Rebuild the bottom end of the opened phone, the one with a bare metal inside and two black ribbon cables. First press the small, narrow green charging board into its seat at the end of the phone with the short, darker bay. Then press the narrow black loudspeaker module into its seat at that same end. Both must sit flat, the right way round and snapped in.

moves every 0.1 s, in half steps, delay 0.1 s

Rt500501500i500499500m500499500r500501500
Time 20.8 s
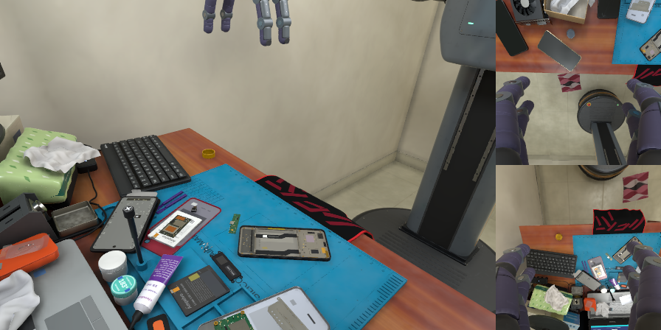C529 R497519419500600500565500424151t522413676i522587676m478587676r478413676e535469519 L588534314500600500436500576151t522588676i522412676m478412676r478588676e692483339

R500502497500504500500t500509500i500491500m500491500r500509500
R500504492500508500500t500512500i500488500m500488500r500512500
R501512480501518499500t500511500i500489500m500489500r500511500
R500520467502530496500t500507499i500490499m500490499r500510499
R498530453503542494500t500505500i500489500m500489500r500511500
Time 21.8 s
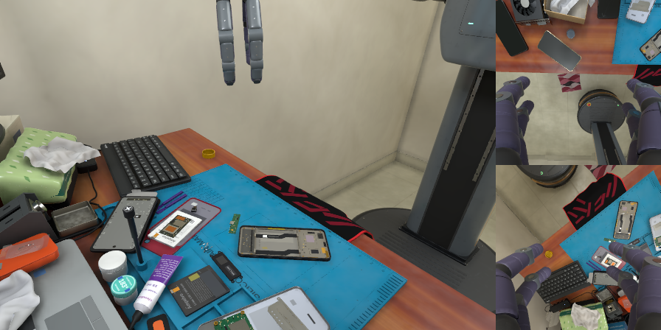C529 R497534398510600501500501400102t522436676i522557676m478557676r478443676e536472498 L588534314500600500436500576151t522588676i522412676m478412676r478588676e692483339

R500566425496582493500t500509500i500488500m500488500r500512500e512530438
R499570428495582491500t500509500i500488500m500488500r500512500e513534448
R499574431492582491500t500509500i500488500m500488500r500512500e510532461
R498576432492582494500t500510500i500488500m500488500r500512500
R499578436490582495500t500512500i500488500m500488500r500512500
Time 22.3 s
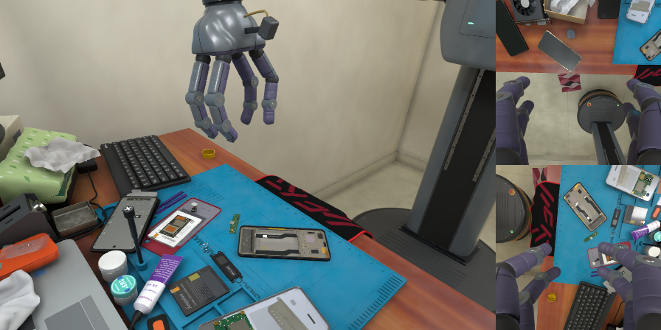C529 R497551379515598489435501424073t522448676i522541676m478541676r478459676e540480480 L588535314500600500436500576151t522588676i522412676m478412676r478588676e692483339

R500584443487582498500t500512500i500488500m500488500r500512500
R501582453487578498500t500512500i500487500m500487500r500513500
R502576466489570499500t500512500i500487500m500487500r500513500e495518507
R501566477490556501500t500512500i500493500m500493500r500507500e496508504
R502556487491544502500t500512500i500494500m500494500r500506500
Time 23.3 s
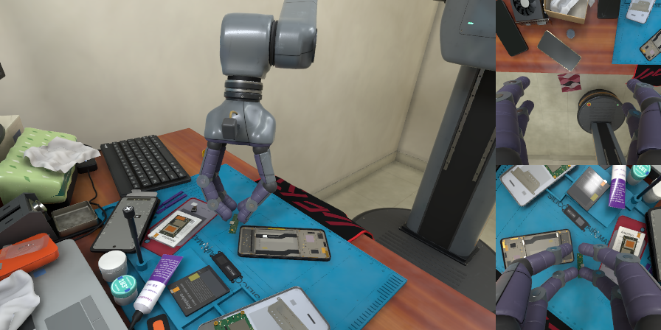C529 R496583362495595470401500515001t522485673i522505672m478508673r478493673e541490478 L588534314500600500436500576151t522588676i522412676m478412676r478588676e692483339

Rt500498503i500512505m500508503r500492503
Rt500497502i500510504
R499502501t500496503
R494504500t500499501
R492508500500498500500
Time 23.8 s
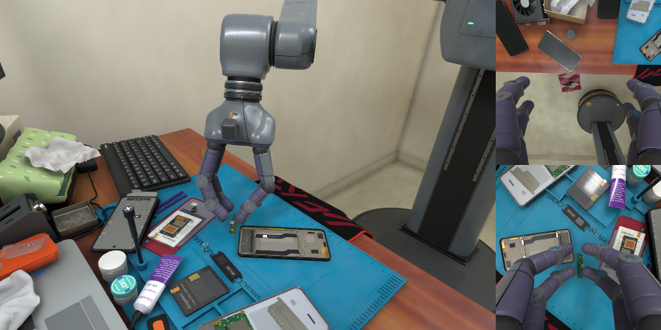C529 R496583362495595470401500515011t522484676i522515676m478515675r478486675e541490478 L588534314500600500436500576151t522588676i522412676m478412676r478588676e692483339

R492508500
R497510500500498500500
R499508501
R500510500
R500510500
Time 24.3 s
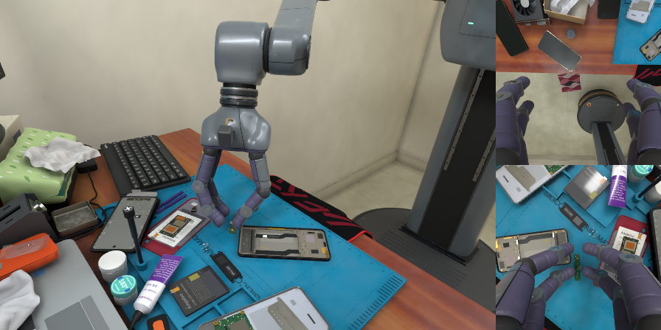C529 R495585362496595470401500514012t522484676i522516676m478516676r478485676e541492477 L588535314500600500436500576151t522588676i522412676m478412676r478588676e692483339

R500508500
R499504501
R500504500
R500504500
hold
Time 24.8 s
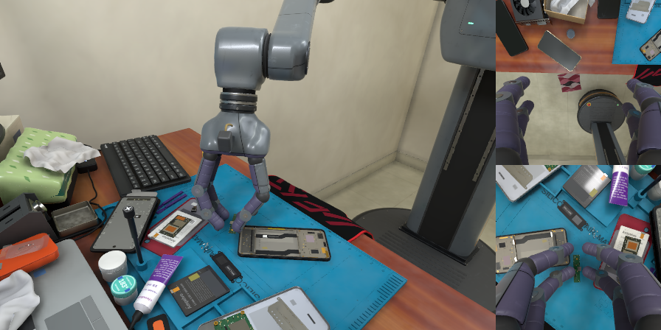C529 R495587362496595470401500514012t522484676i522516676m478516676r478485676e542494476 L588534314500600500436500576151t522588676i522412676m478412676r478588676e692483339

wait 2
R500502500
hold
R500502500
R501502501
R501504501
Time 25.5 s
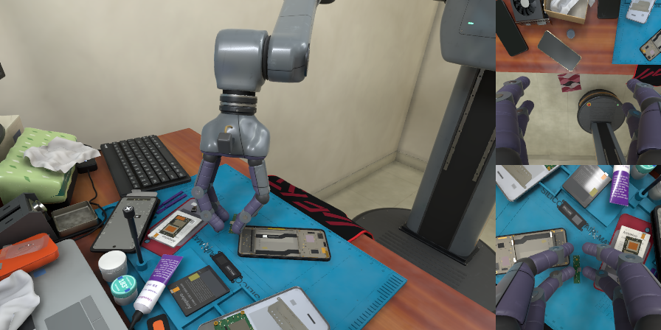C529 R494588362496595470401500514012t522484676i522516676m478516676r478485676e542494476 L588535314500600500436500576151t522588676i522412676m478412676r478588676e692483339

R500504500
R500504500
R500506500 L500500500
Rm500500501r500499501
R500500500
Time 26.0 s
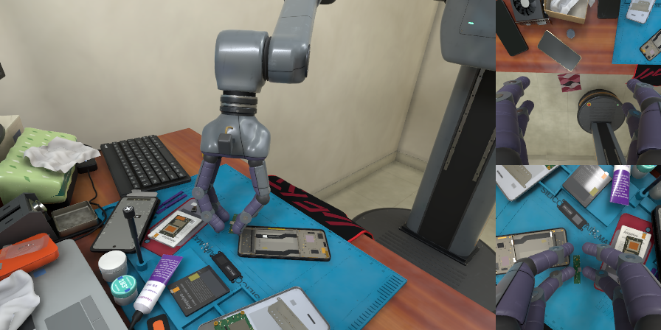C529 R495588362496595470401500514012t522484676i522516676m478516675r478485675e542494476 L588534314500600500436500576151t522588676i522412676m478412676r478588676e692483339

hold
hold
Rm500501500
hold
hold
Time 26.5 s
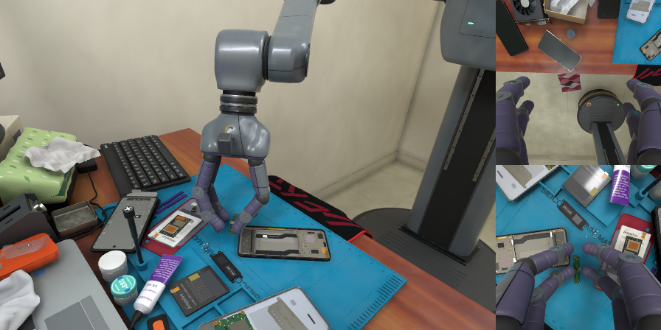C529 R495588362496595470401500514012t522484676i522516676m478515676r478484676e542494476 L588534314500600500436500576151t522588676i522412676m478412676r478588676e692483339

Rr500499500
hold
hold
Rt500502499i500499500m500499500
Rt500506500i500495500m500495500r500504500
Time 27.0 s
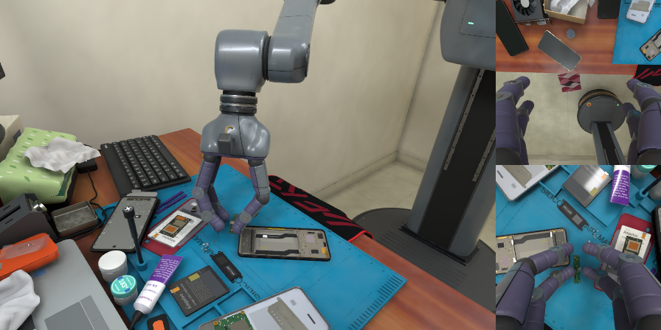C529 R495588362496595470401500514012t522484676i522516676m478516676r478484676e542494476 L588534314500600500436500576151t522588676i522412676m478412676r478588676e692483339

R500500500r500505500
Rt500505500i500495500m500495500
Rt500506500i500495500m500495500r500505500
Rt500504500i500495500m500495500r500505500
Ri500496500m500495500r500505500
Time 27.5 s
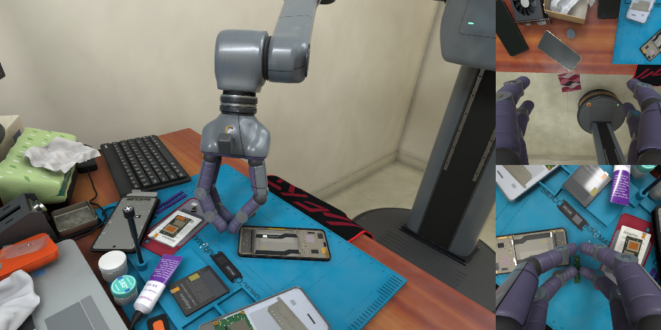C529 R495588362496595470401500514000t522492676i522510676m478510676r478489676e542494476 L588534314500600500436500576151t522588676i522412676m478412676r478588676e692483339

Rt500503498i500496498m500497498r500503498
Rt500504498i500495497m500495497r500505497
hold
Rr500505498
hold
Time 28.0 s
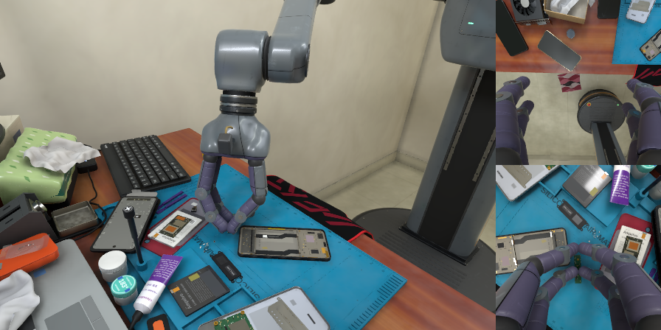C529 R495588362496595470401500514000t522493676i522509676m478509676r478490676e542494476 L588534314500600500436500576151t522588676i522412676m478412676r478588676e692483339

Rm500495498
hold
hold
Rt500503498
Ri500496498
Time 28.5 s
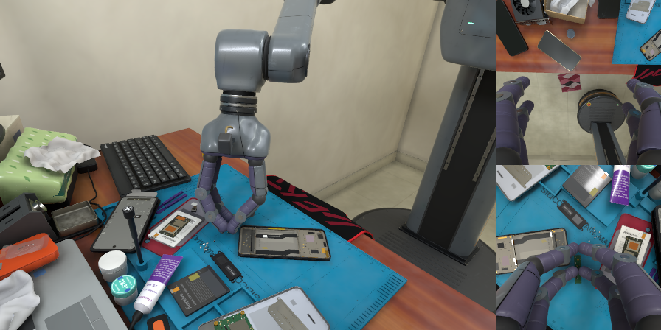C529 R495588362496595470401500514000t522493676i522509676m478509676r478490676e542494476 L588534314500600500436500576151t522588676i522412676m478412676r478588676e692483339

R500498500
R500492500t500502499
R500486500
R500484500
R503482494500498500500
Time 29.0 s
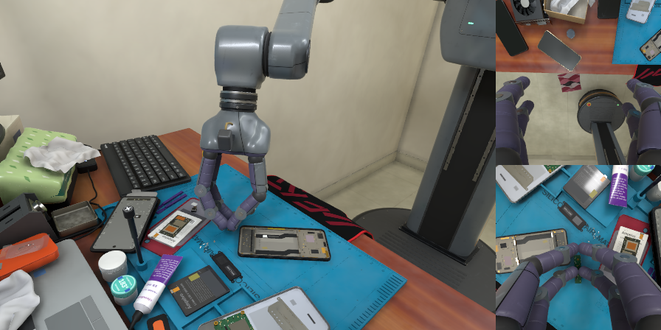C529 R495587362496595470401500514000t522493676i522509676m478509676r478490676e541494476 L588535314500600500436500576151t522588676i522412676m478412676r478588676e692483339

R509482483500496500500
R517486468500492500500
R524494454500490500500
R526502455500490500500
R520512466500492500500i500497499
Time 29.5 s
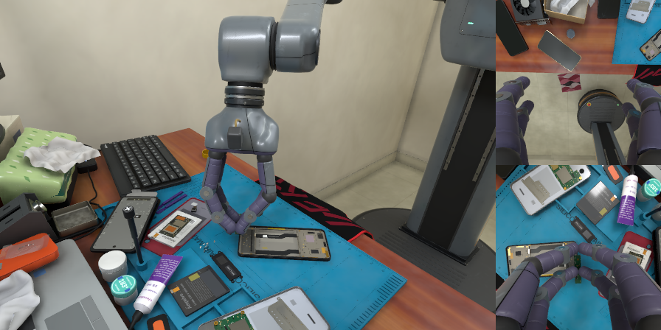C529 R499583354498595469400500508000t522493676i522509676m478509676r478490676e544494471 L588534314500600500436500576151t522588676i522412676m478412676r478588676e692483339

R509510481499494501500
R505504493
Rt500502499
R500498500
hold
hold
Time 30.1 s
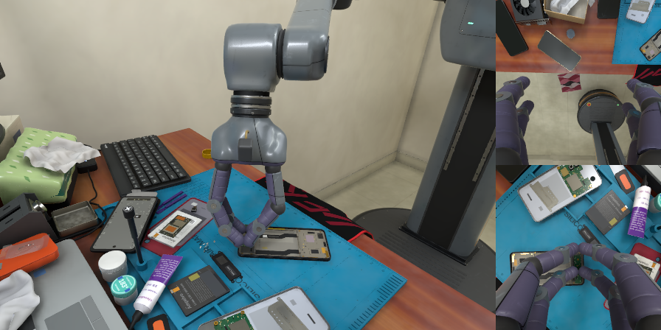C529 R501585350499595469400500504000t522493676i522509676m478509676r478490676e548497466 L588534314500600500436500576151t522588676i522412676m478412676r478588676e692483339

hold
R500502500
R500506500
R501508499
R500506500500498500500
R500504500
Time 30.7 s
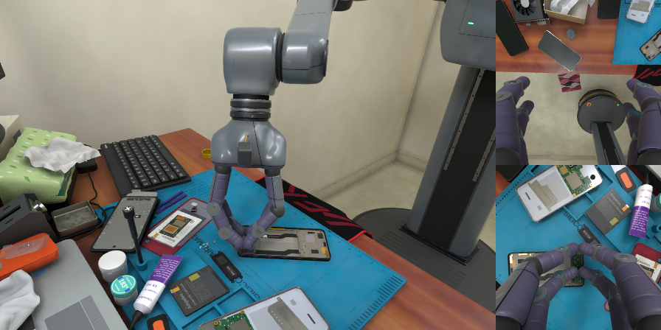C529 R501586350499595469400500504000t522493676i522509676m478509676r478490676e548498465 L588535314500600500436500576151t522588676i522412676m478412676r478588676e692483339

R500504500
hold
R500502500
R500504500
hold
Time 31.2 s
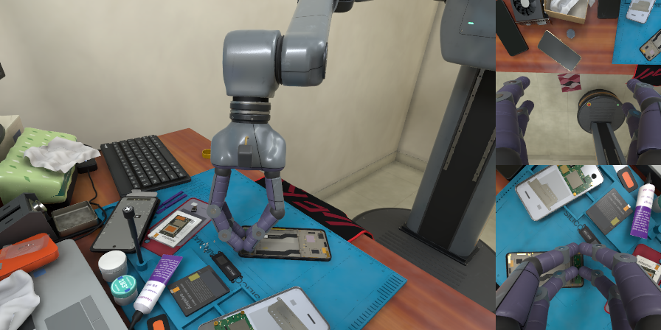C529 R501587350499595469400500503000t522493676i522509676m478509676r478490676e549498465 L588534314500600500436500576151t522588676i522412676m478412676r478588676e692483339

Rr500505498
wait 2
Rt500501499i500498499m500497499r500504498
Rt500496500i500503500m500501500r500500499
Rt500491500i500507500m500506500r500496500
Rt500491500i500508500m500507500r500494500
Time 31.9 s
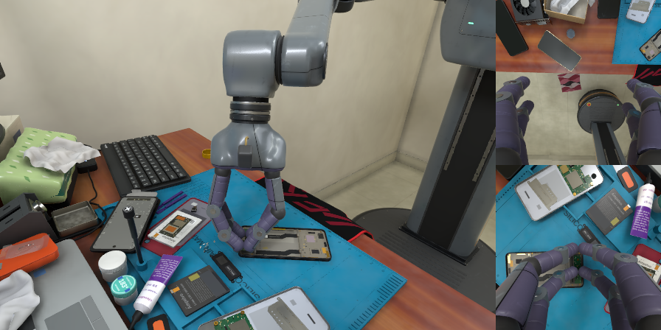C529 R501587350499595469400500503000t522492675i522509676m478509676r478490676e549498465 L588534314500600500436500576151t522588676i522412676m478412676r478588676e692483339

Rm500508501
Rt500498500m500508501
R499498501i500501500m500508502
R499492501t500501500
R494488500i500499500m500500501
